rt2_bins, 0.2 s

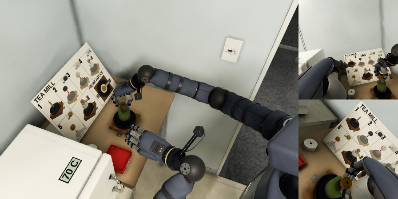R 726 -184 152, 1 0 -100, 90 43 0, 21, tips 15 29 124, 24 65 125, 6 65 125, -10 42 56, -22 42 51. L 480 -7 333, 52 -42 -74, -85 -26 -45, 96, tips 15 12 123, 21 -106 124, 4 -106 125, -13 -107 122, -28 -104 102. Camera 211 401 1109, 35 -54 -77, -84 -54 0

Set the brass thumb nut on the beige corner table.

0 127 127 139 128 128 128 238 128 128 128 128 128 128 128 128 128 128 128 128 128 128 128 128 128 128 128 128 128 0 128 128 128 128 128 128 128 128 128 128 128 128 128 128 128
